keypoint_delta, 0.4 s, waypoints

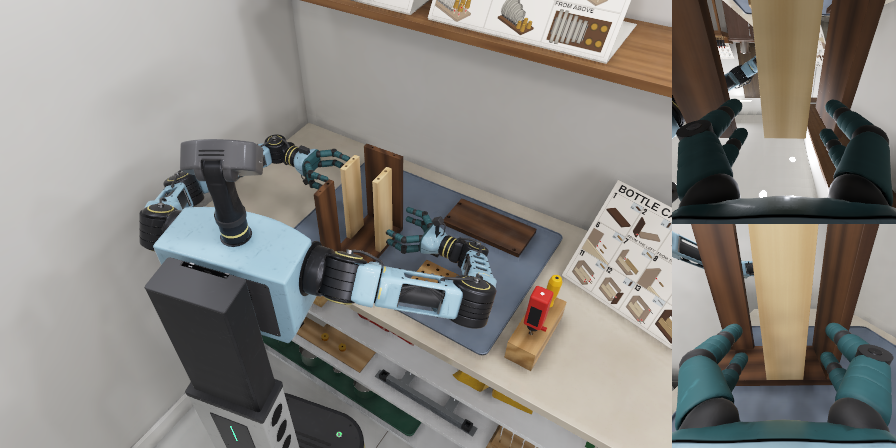R 90 1164 1142, -81 0 59, 59 0 81, 86, tips 18 -51 131, 19 51 131, -19 51 131, -19 -51 131. L -85 1061 1267, 81 0 -59, 59 0 81, 87, tips 19 51 131, 19 -52 131, -19 -51 131, -19 51 131. Base. Camera 1291, -6 71 71, 100 8 0

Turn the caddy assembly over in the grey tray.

R494507506500501499500501499t500500500i500500501m500500500r500500500 L503612499497499498504499505t500501500i500500500m500500500r500500500 B500500500
